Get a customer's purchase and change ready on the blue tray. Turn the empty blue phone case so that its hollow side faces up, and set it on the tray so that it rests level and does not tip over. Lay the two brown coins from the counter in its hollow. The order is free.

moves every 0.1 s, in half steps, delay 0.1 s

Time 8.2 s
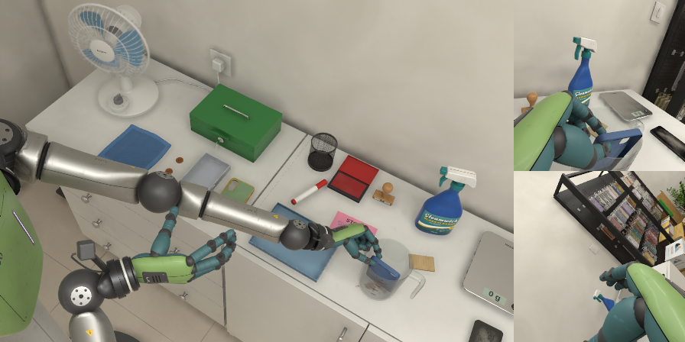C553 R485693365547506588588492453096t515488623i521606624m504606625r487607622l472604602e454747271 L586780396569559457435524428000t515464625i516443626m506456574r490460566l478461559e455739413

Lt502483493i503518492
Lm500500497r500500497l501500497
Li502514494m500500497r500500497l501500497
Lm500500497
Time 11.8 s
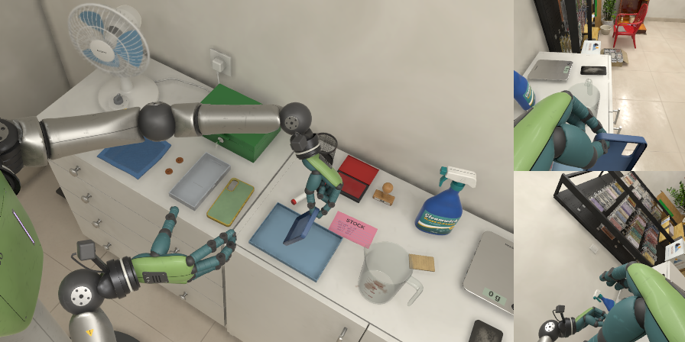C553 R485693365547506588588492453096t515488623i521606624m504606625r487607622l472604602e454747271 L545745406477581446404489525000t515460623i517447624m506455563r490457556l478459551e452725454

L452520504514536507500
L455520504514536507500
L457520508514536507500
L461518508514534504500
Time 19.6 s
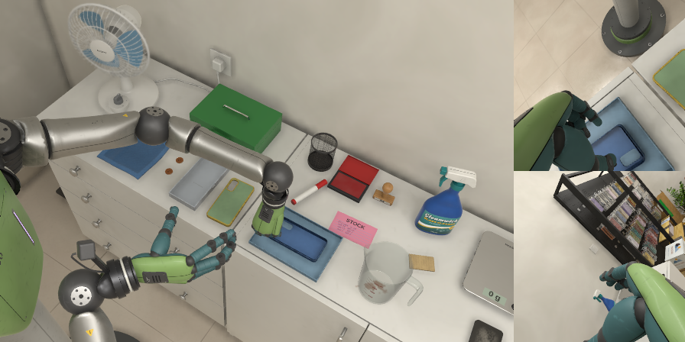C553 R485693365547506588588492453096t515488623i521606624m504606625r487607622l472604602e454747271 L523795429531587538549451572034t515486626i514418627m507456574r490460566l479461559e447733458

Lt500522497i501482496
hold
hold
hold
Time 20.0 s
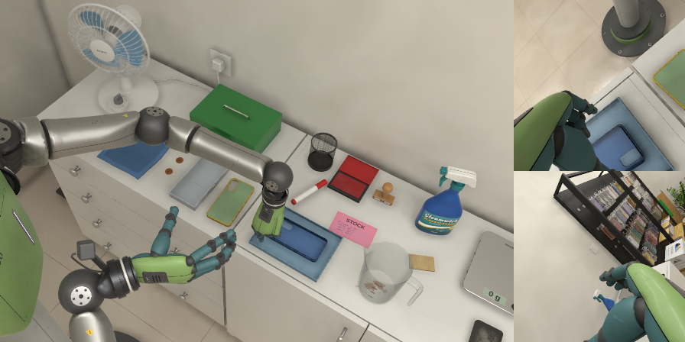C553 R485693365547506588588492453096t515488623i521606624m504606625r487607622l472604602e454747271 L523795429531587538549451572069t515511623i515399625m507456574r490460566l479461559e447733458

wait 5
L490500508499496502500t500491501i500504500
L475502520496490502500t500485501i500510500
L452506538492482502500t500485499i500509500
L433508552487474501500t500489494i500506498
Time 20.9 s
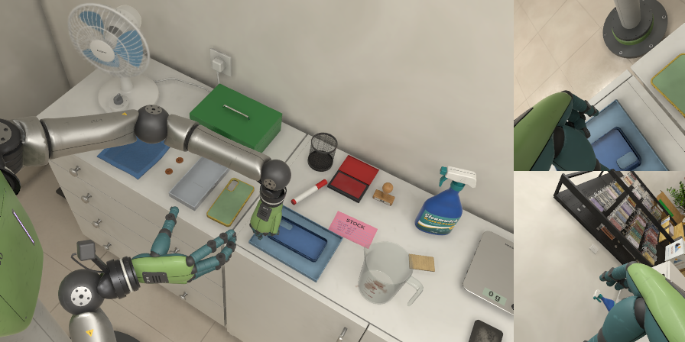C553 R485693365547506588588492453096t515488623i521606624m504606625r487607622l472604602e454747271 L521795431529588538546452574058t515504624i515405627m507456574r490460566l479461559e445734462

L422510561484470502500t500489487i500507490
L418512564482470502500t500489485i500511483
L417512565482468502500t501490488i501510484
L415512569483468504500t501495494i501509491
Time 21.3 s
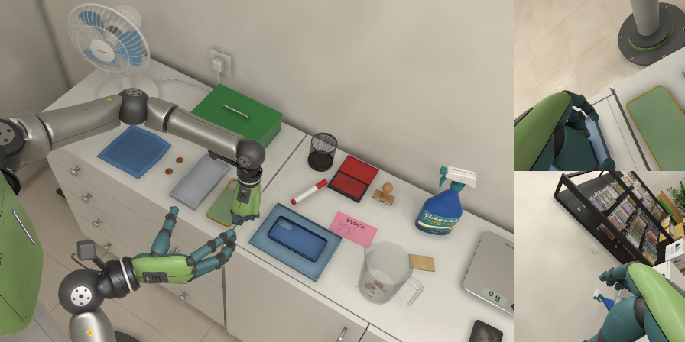C553 R485693365547506588588492453096t515488623i521606624m504606625r487607622l472604602e454747271 L504798443521592533530461587035t515487613i515418617m507456574r490460566l479461559e429737480

L416512567483468504500t501495497i501503497e404486566
L416512567483468504500t500495499i500504499e401478560
L414514566483468504500t500498499i500501499e400474552
L415514564483468504500t500497499i501504499m500500499r500500499l500499499
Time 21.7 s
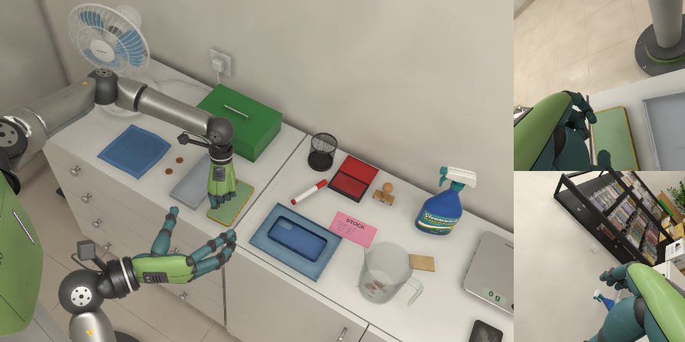C553 R485693365547506588588491453096t515488623i521606624m504606625r487607622l472604602e454747271 L485800458511596526507473596024t517480606i516425607m507456574r490460566l479461559e407735495

L416516567482468502500t500499500i500502500m500500501r500500501l500500501
L416516567482470502500t500499500i500503500m499500500r500500499l501500500
L416518567483470504500t500501501i500500501m500500501r500500501l500500501
L418520564483468504500t500499500i500502500
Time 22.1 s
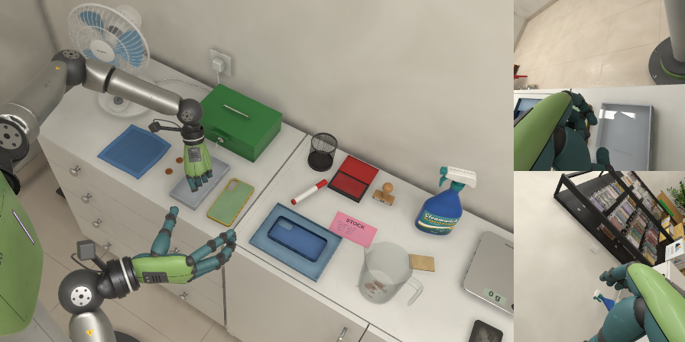C553 R485693365547506588588491453096t515488623i521606624m504606625r487607622l472604602e454747271 L466804472505599514484486598020t516478606i517429607m506456574r490460566l479461559e385726503

L422526561483470504500t500500501i500499500
L431528555486472503500
L449524541489480502500t500501500
L469518525493488500500
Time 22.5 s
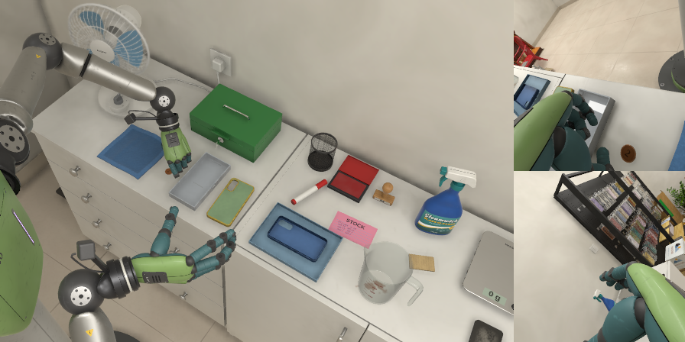C553 R485693365547506588588491453096t515488623i521606624m504606625r487607622l472604602e454747271 L449809485501600503463497593020t516477607i517429607m507456574r490460566l478461560e372716506

L486510510497494501500
hold
hold
hold
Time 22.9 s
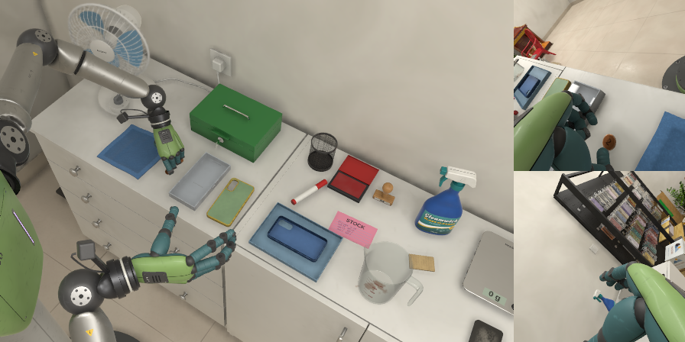C553 R485693365547506588588492453096t515488623i521606624m504606625r487607622l472604602e454747271 L445812488500600500457500590021t516478606i517428607m507456574r490460566l478461560e370714506

hold
L503508499
L504518501
L506528502
L504534501
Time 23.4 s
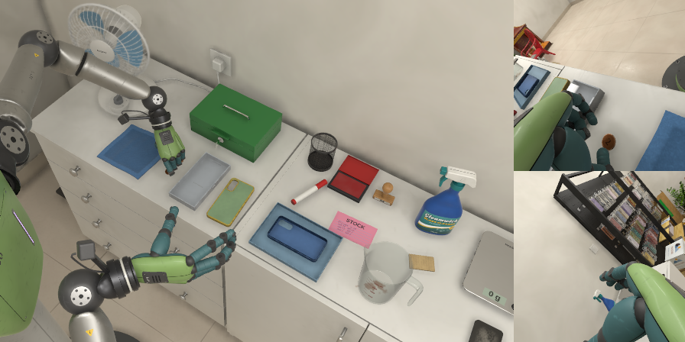C553 R485693365547506588588492453096t515488623i521606624m504606625r487607622l472604602e454747271 L445813488500600500457500590021t516478606i517428607m507456574r490460566l478461560e371716506

L503532499
L500526500
L500516500
L500508500
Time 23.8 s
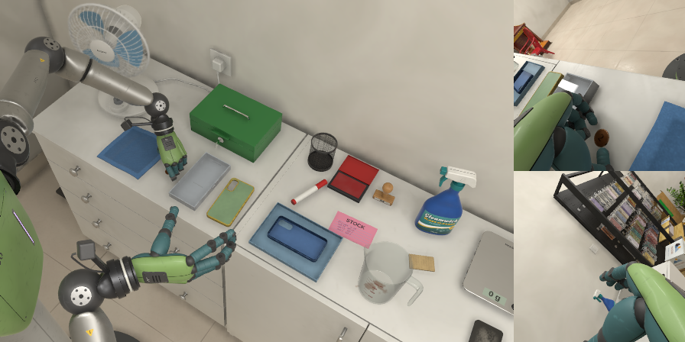C553 R485693365547506588588492453096t515488623i521606624m504606625r487607622l472604602e454747271 L446820488500600500457500590021t516478606i517428607m507456574r490460566l478461560e373720505

Lt501497500i500502501
Lt501495500i500504501
hold
Li500504501
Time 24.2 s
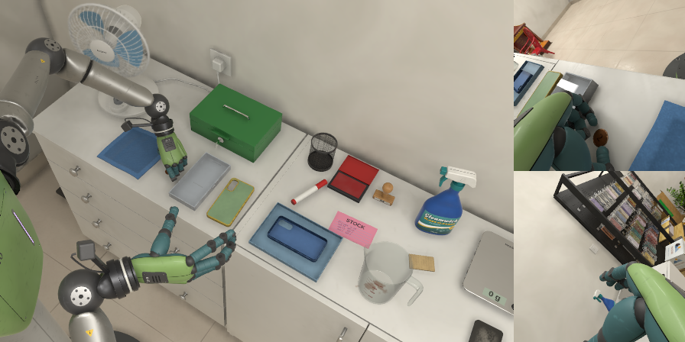C553 R485693365547506588588492453096t515488623i521606624m504606625r487607622l472604602e454747271 L446820488500600500457500590017t517475606i517431606m507456574r490460566l478461560e374721505

Li500504501
hold
Lt500498500i500504501
Lt500497500i500504501
Lt500496501
Li500504501
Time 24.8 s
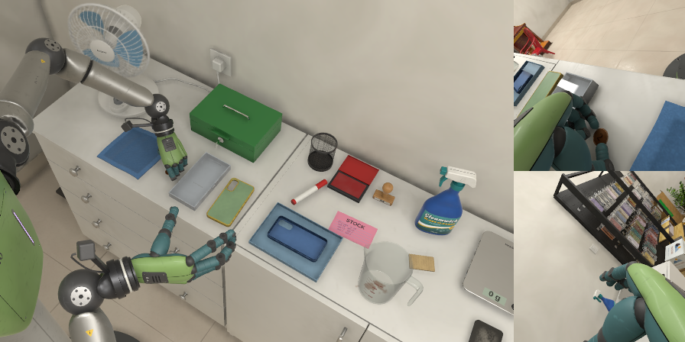C553 R485693365547506588588492453096t515488623i521606624m504606625r487607622l472604602e454747271 L446820488500600500457500590011t517472606i518436607m507456574r490460566l478461560e374721505

Lt500500499i500501500r500500499
Lt500498499i500503499m500500497r500500497l501500498
hold
Lt500496499m500500497r500500497l501500497
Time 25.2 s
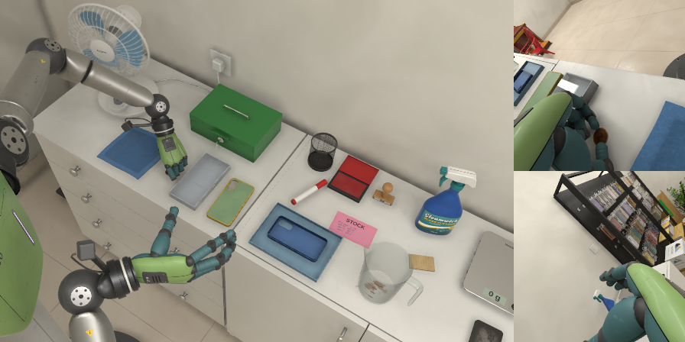C553 R485693365547506588588492453096t515488623i521606624m504606625r487607622l472604602e454747271 L446820488500600500457500590010t517471606i518436607m507456573r490460565l479461559e374721505

Li501504499m500500497r500500497
Lm500500497r500500497l501500497
Lm500500497r500500497
hold
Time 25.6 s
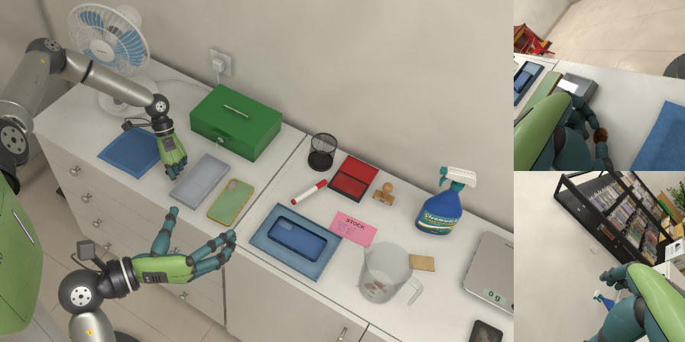C553 R485693365547506588588492453096t515488623i521606624m504606625r487607622l472604602e454747271 L446820488500600500457500590010t517471606i518436607m507456569r490460561l479461556e374721505

L497504501m500500497r500499498l500499498
L497502501
L497496501
L500486500i500504499m500499498r499499499l500499499
L510468495500496500500
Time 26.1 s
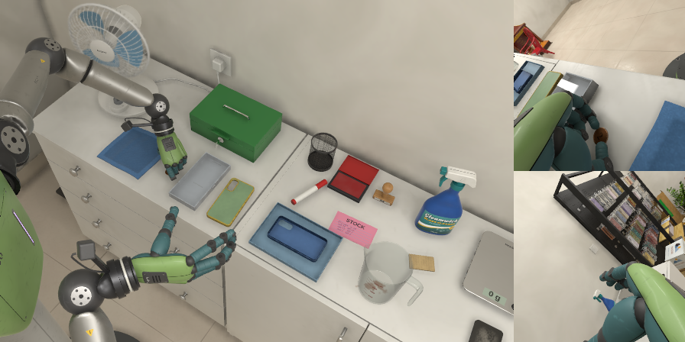C553 R485693365547506588588492453096t515488623i521606624m504606625r487607622l472604602e454747271 L446820488500600500457500590010t517471606i518436607m507456566r491459559l479460553e373720505

L522454488500490500500
L541448477500486500500r500499499
L561446468500482500500t501498499
L577458459500480500500t500499499i500503499m500500501r500499500
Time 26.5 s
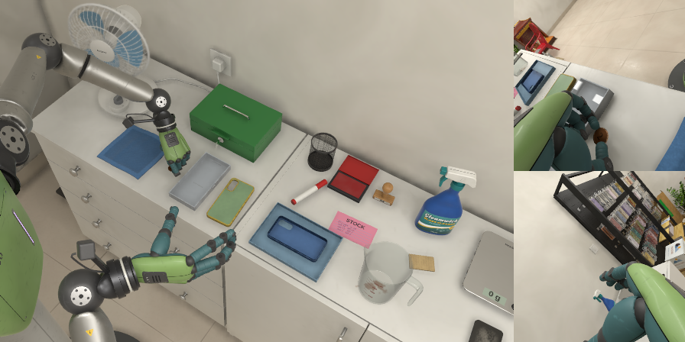C553 R485693365547506588588491453096t515488623i521606624m504606625r487607622l472604602e454747271 L451811485500600500451500587010t517471606i518436608m507455564r490459558l479459553e372717506

L584472455500480500500m500501502r500500501l500500501
L589482451500480500500m500501503r500500502l500501502e550534492
L592486450501480498500r500501502
L592490450501480498500
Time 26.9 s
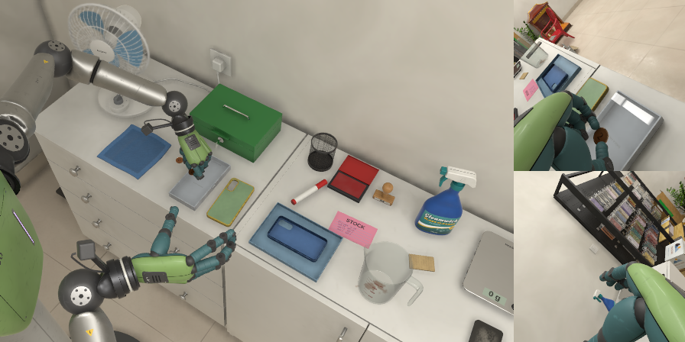C553 R485693365548506588588492453096t515488623i521606624m504606625r487607622l472604602e454747271 L469804476499600500439500579010t517471606i518436608m507456566r490458559l478459554e380723504

L589498451500480500500
L591500452500478500500
L591502452501478498500
L589504451501480498500t500498499
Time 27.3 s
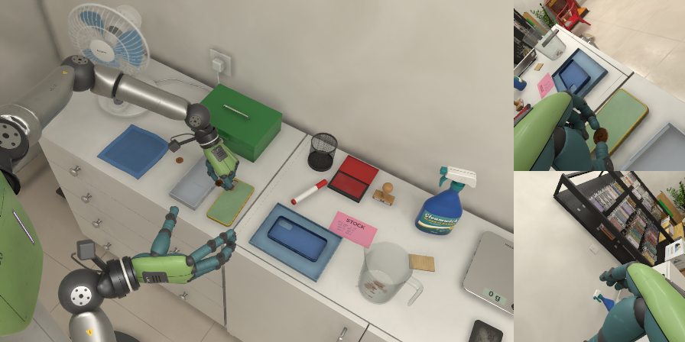C553 R485693365548506588588492453096t515488623i521606624m504606625r487607622l472604602e454747271 L489803465499600500427500569010t517471606i518436608m507456567r490459560l478460555e395732500

L590504449501480498500t500497499i501505499m500500499r500499499l501499499
L592506450501480498500i501505498r500499498e578520458
L592510450501478498500t500496498m500499498l500499498e579516451
L591512452500478500500
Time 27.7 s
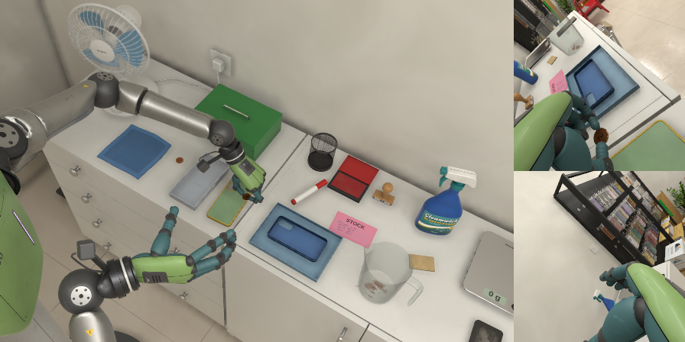C553 R485693365548506588588492453096t515488623i521606624m504606625r487607622l472604602e454747271 L509804454500600500418500557010t517471607i518437608m507456567r490458559l479459554e412738492

L589514451500480500500
L589516451501480498500
L588518452501480498500
L583524456501480498500
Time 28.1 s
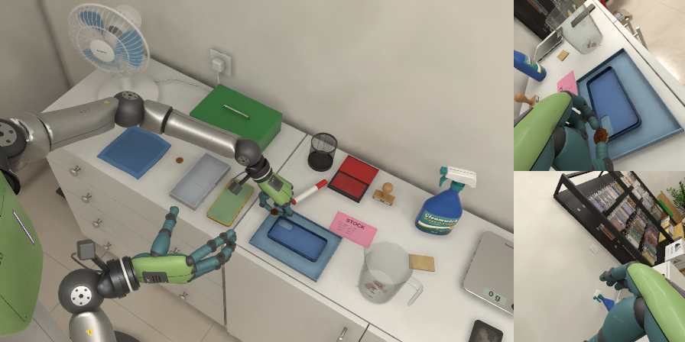C553 R485693365548506588588492453096t515488623i521606624m504606625r487607622l472604602e454747271 L529807443499600500410500543010t517471607i518437608m507455565r490458558l478459553e429742478

L573528462501482498500
L551524473501488498500
L531516485501492498500
L513510494t500497498m500500499
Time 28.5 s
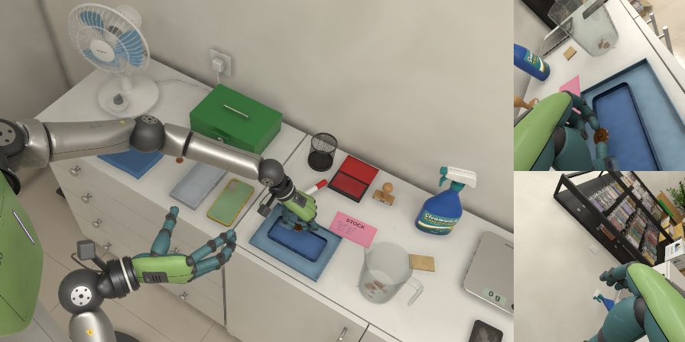C553 R485693365548506588588492453096t515488623i521606624m504606625r487607622l472604602e454747271 L545812434499600500405500532010t517471607i518436608m507455565r490458558l478459553e442744460

Lt500498499i500503499m500501500
L499502502m500501502r500500501l501501501
Ll501501502
L500502500r500501502
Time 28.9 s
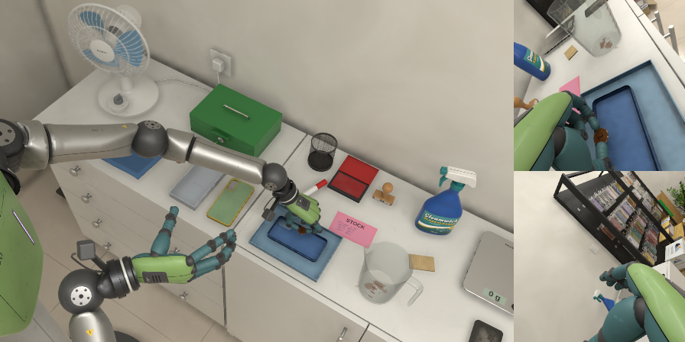C553 R485693365547506588588491453096t515488623i521606624m504606625r487607622l472604602e454747271 L547813433500600500405500530010t517471607i518436608m507456566r490458558l478459553e443744457

L497508501
L496516499500498500500
L496524499
L496528499
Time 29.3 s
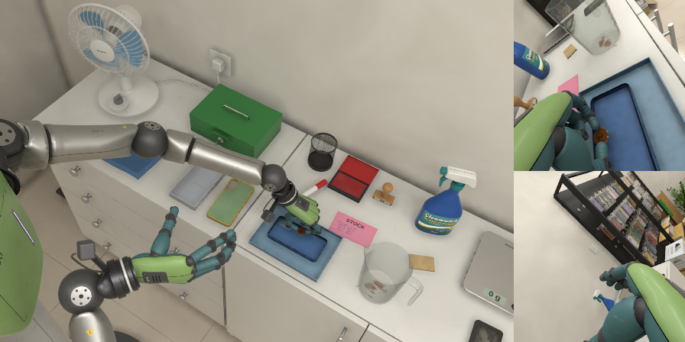C553 R485693365547506588588492453096t515488623i521606624m504606625r487607622l472604602e454747271 L546815434500600500404500529010t517471607i518436608m507456567r490459560l479460554e443745457

L497520501
L497512501m500500501
L498506499t500499500i500501500
Lt500501500i500499501m500500499
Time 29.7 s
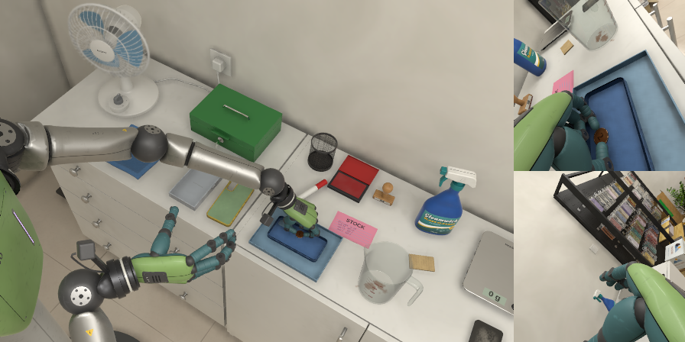C553 R485693365547506588588491453096t515488623i521606624m504606625r487607622l472604602e454747271 L546818434500600500404500529010t517471607i518437608m507456567r490459560l479460554e443747456

L500504500i500498501m500500499
Lt500503500i500497500
L498502499t499503501i499496501
Lt499506500i498492500m500500501r500500501l500500501
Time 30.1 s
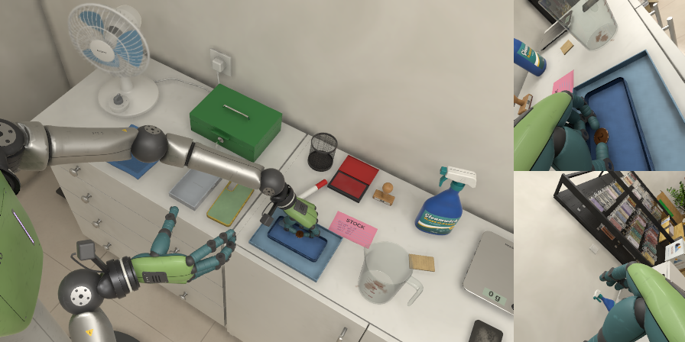C553 R485693365547506588588491453096t515488623i521606624m504606625r487607622l472604602e454747271 L546818434500600500404500529011t517472607i518436608m507456567r490459560l479460554e443747456

Lt500506500i499492500m500500504r500500502l500500502
Lt500505499i499493500m500500506r500501504l500500503
Lt500504499i499495500r500501504l500500502
L500496500t500502500m500500503l500500502
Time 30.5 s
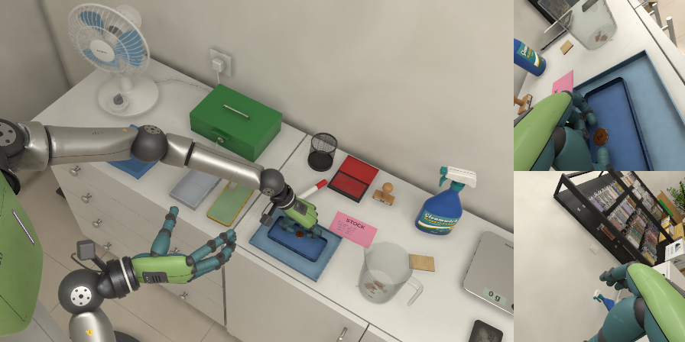C553 R485693365547506588588492453096t515488623i521606624m504606625r487607622l472604602e454747271 L545819433500600500404500529021t517478607i517429607m507456570r490459562l479460556e443747456

L499486502t500499500r500500502e500488512
L490470508i500501501m500500501e491480532
L475460520t500498500i500503500l500501501
L454458534500498500500i500503500
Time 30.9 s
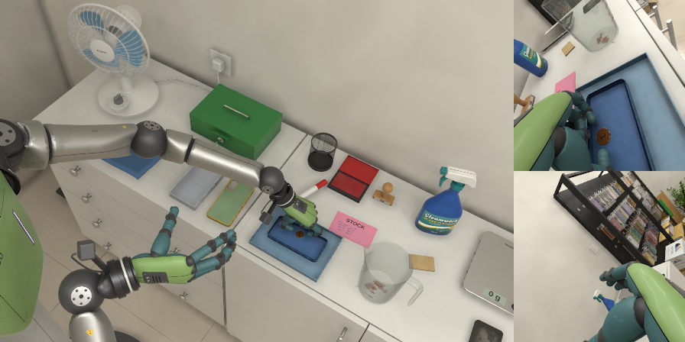C553 R485693365547506588588492453096t515488623i521606624m504606625r487607622l472604602e454747271 L545815434500600500404500529023t517479606i516426607m507456573r491460566l478460558e442745459

L436462547500496500500
L423470555499494502500
L420478557499492502500
L416484560499488502500
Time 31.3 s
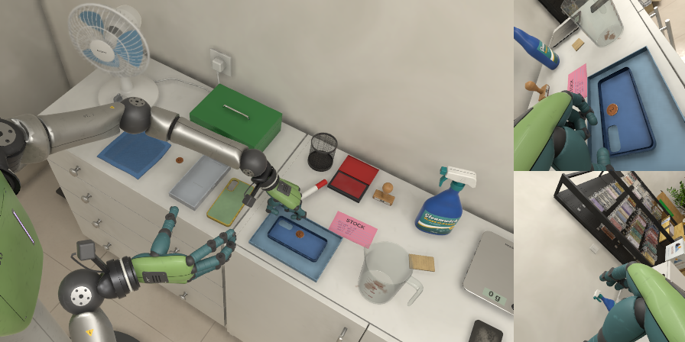C553 R485693365547506588588491453096t515488623i521606624m504606625r487607622l472604602e454747271 L532807444500600500404500526021t517478606i517428607m507456574r491460566l478461559e430741477

L416486560499486502500
L416490560499488502500
L416490560500488500500e420468553
L417492561500486500500e422464547
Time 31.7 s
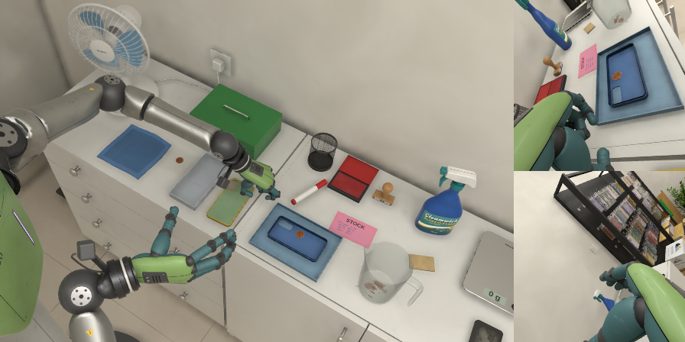C553 R485693365547506588588491453096t515488623i521606624m504606625r487607622l472604602e454747271 L513804457500600500401500517021t517478606i517428607m507456574r491460566l478461559e412737492

L417494561499486502500
L416496560499488502500
L416498560499488502500
L416500560500488500500
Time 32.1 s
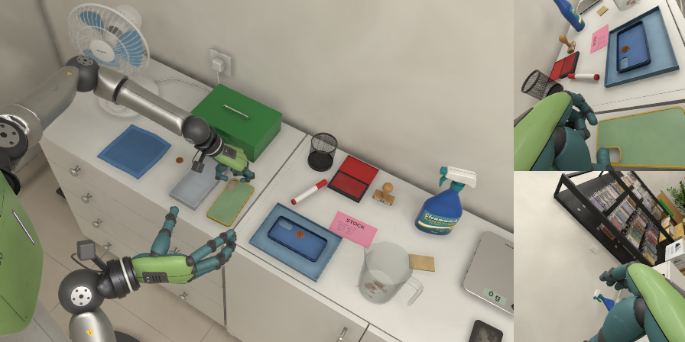C553 R485693365547506588588491453096t515488623i521606624m504606625r487607622l472604602e454747271 L495803470500600500400500507021t517478606i517428607m507456574r491460566l478461559e394729501

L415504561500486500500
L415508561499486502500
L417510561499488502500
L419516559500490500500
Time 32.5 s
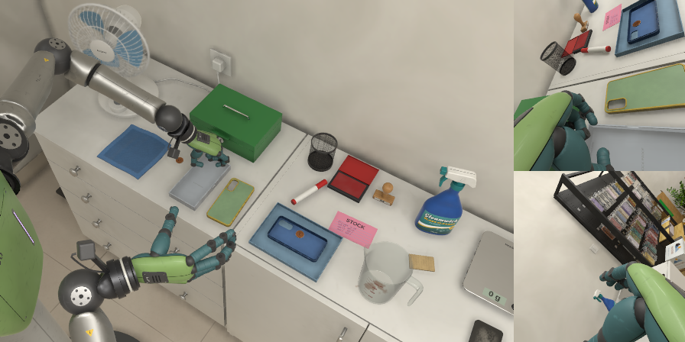C553 R485693365547506588588491453096t515488623i521606624m504606625r487607622l472604602e454747271 L476803484500600500400500497021t517478606i517428607m507456574r491460566l478461559e377719505

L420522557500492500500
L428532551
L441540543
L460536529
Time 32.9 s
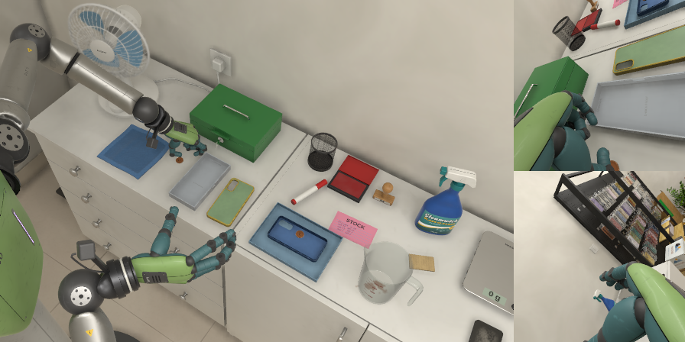C553 R485693365547506588588491453096t515488623i521606624m504606625r487607622l472604602e454747271 L459808496500600500400500491021t517478606i517428607m507456574r491460566l478461559e367710506

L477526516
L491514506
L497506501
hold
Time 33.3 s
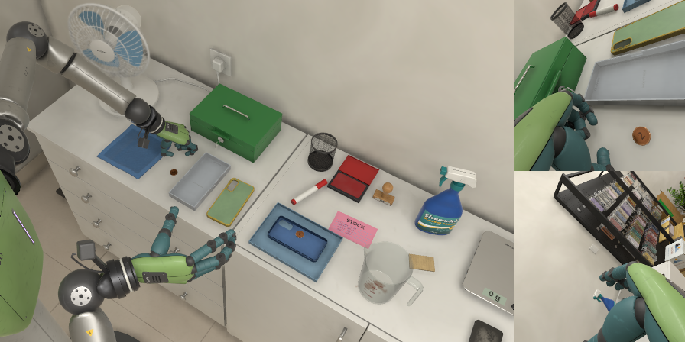C553 R485693365547506588588492453096t515488623i521606624m504606625r487607622l472604602e454747271 L453814500500600500400500491021t517478606i517428607m507456574r491460566l478461559e366709506

hold
L499500494500494500500
L495500485500486500500
L493500474500478500500
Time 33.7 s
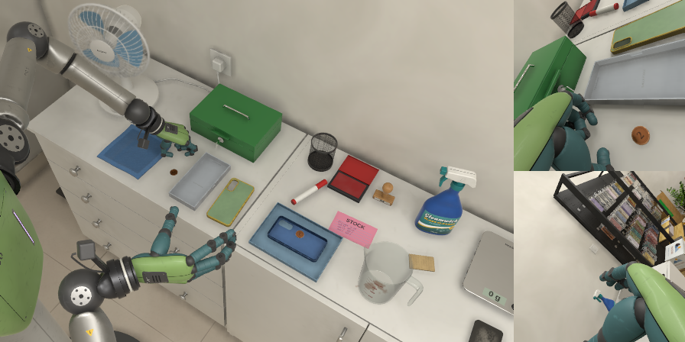C553 R485693365547506588588491453096t515488623i521606624m504606625r487607622l472604602e454747271 L453814500500600500401500489021t517478606i517428607m507456574r491460566l478461559e366709506

L490502465500472500500
L487504461500468500500
L489504462500468500500
L494510470500474500500
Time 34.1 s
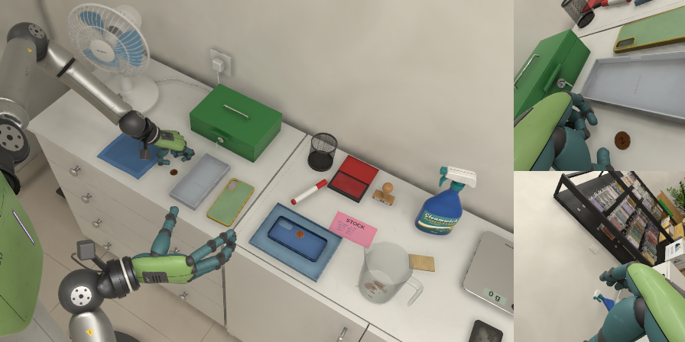C553 R485693365547506588588491453096t515488623i521606624m504606625r487607622l472604602e454747271 L450815493500600500405500470021t517478606i517428607m507456574r491460566l478461559e366710506

L494518480500484500500
L497524491500492500500
L499524497
L500518500
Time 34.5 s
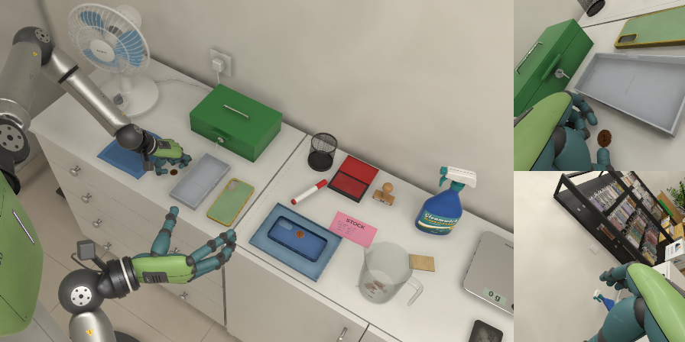C553 R485693365547506588588492453096t515488623i521606624m504606625r487607622l472604602e454747271 L449818488500600500410500457021t517478606i517428607m507456574r491460566l478461559e369713506

L498510499
L498506499
hold
Lt500498500i500502500m500500499r500500499l501500499
Lt500497500i500503500m500500497r500500497l501500497
hold
